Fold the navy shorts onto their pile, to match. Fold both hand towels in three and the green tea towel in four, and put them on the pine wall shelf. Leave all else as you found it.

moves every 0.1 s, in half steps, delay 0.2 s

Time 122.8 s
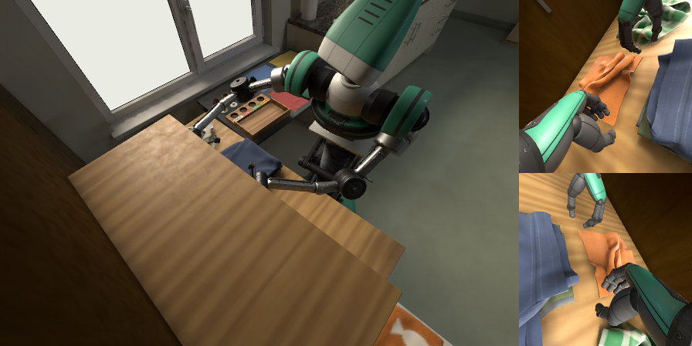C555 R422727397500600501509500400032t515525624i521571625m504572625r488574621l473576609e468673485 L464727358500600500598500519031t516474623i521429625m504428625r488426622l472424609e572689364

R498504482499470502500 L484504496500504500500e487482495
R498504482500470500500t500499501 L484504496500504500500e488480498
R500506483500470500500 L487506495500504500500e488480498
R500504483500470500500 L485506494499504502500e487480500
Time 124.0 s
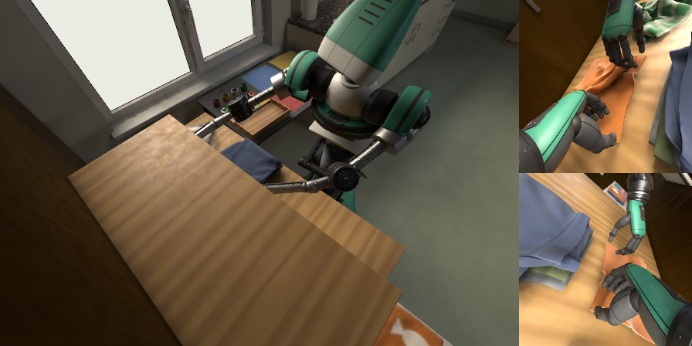C555 R422734388501600499565499424038t515520625i521573626m504573625r488574621l473576609e469671450 L455734356500600500599500513037t515479624i521427625m504427625r488426622l472425609e562677366

hold
hold
hold
hold
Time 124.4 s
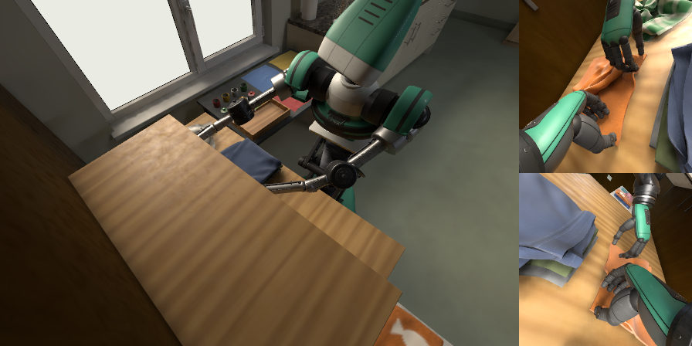C555 R422735387500600500568500427038t515520625i521573626m504573625r488574621l473576609e469670447 L454735356500600500599500513037t515479624i521427625m504427625r488426622l472425609e561676366

R503502499500498500500 L502502501
hold
R503504499499498502500r499500500 L504502501e503496493
R504504501499498502500 L504502501e502494490
R504502501500498500500
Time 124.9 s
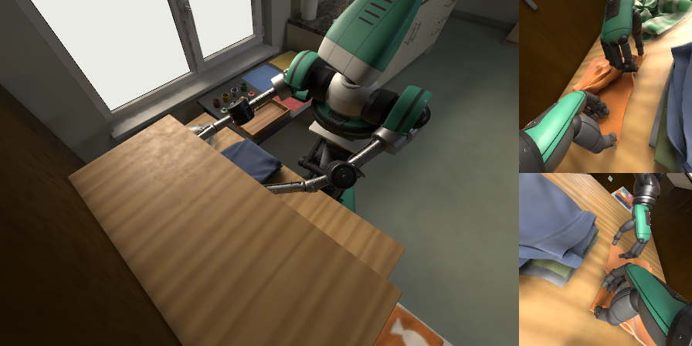C555 R422736387500600500569500428038t515520625i521573626m504573625r488573621l473576609e469670447 L454736356500600500599500513037t515479624i521427625m504427625r488426622l472425609e562676366

R502502501r500501501
hold
Rt500501499
hold
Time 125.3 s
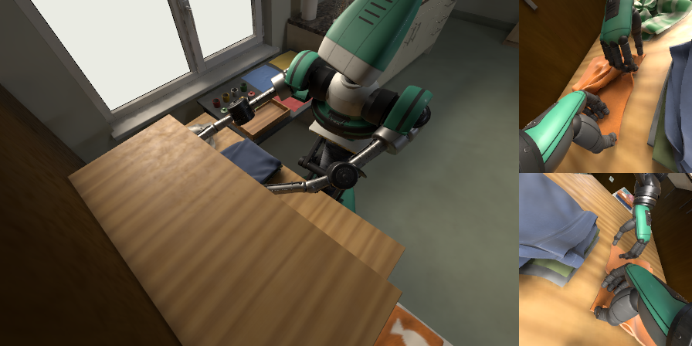C555 R422736387500600500570500428038t515521624i521573626m504573625r487573622l473576609e470670447 L455736356500600500599500513037t515479624i521427625m504427625r488426622l472425609e562676365

L500502500
R500504500 L500504500
L500506500
Rr501502500 L500506500
L500506500
R500506500t500499501 L500506500
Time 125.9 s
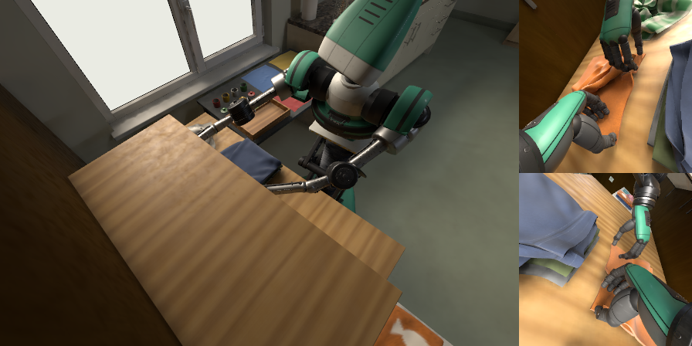C555 R422736387500600500570500428037t515521624i521573626m504573625r487573622l473576609e470669446 L455737356500600500599500513037t515479624i521427625m504427625r488426622l472425609e562676365

L500506500
hold
hold
Rt500503500i500497500m500498501r499499500l500497500 Lt500498500i500502500m500502500r500503500l500503500
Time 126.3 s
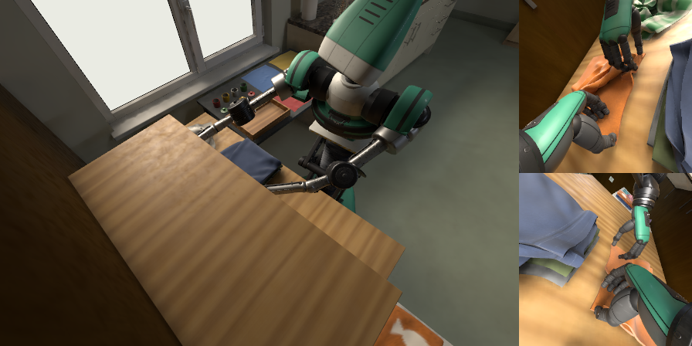C555 R422736387500600500570500428037t515521625i521573625m504573625r488573621l473576609e470669445 L455737356499600500599501513037t515479624i521427625m504427625r488426622l472425609e562676366

R502504501t500506500i500495500m500496500r499496500l500495500 L500506500t500495500i500504500m500504500r500505500l500505500
R503506499i500495500m500495500l500495500 Lm500504500r500505500l500505500
R503506499t500506500i500494500m500494500r500496500l500495500 L498506499i500504500m500504500r500505500l500505500
R503506497t500505500i500494500m500495500r500496500l500495500 Lt500496500i500504500m500504500r500505500l500505500
R503506497t500506500i500494500m500495500r500496500l500495500 L498508499t500496500i500504500m500504500r500505500l500505500
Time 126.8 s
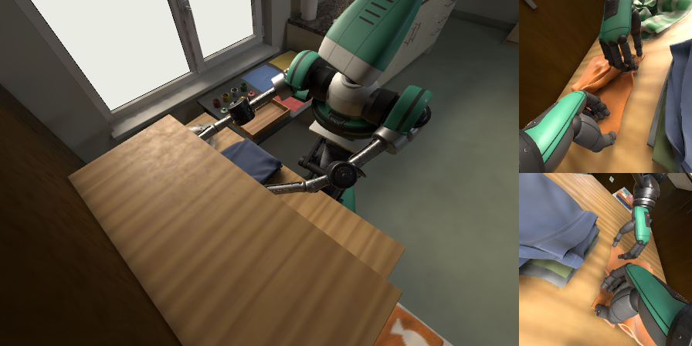C555 R423736386500600500570500429026t515526625i521567626m504567625r487569621l473570609e470670446 L454737356499600500599501513030t515476624i521431625m504431625r488432622l472431609e561676366

R503506497t500506500i500494500m500495500r500496500l500495500 L499508497t500496500i500504500m500504500r500505500l500505500
R503506497t500506500i500494500m500495500r500496500l500495500 L499506497t500496500i500504500m500504500r500505500l500505500
Rt500506500i500494500m500495500r500496500l500495500 L499506497t501495500i500504500m500504500r500505500l500505500
R503506499t500506500i500494500m500495500r500496500l500495500 Lt500495500i500504500m500504500r500505500l501505500
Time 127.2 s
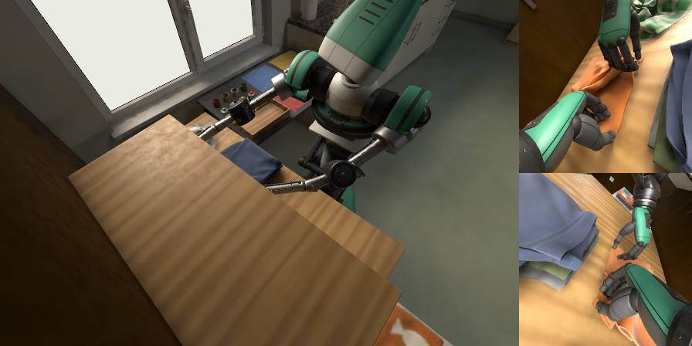C555 R424736386500600500570500429016t515531625i521561626m504562625r487565621l473564609e470670447 L454737356499600500599501513023t515473624i521434625m504435625r488438622l472436609e561675366

R503506497t500507499i500493499m500495500r500496500l500495500 L498508499t500495500i500505500m500504500r500505500l501506500
R503506497t500507499i500493499m500495500r500496500l500495500 L498506499t500495500i500505500m500504500r500505500l500505500
R503508497t500508499i500493499m500495500r500496500l500495500 L498506499t500495500i500505500m500504500r500505500l500505500
R503506497t500504499m500494499r500496501l500495500 Lt501494500i500505500m500504500r500505500l500505500
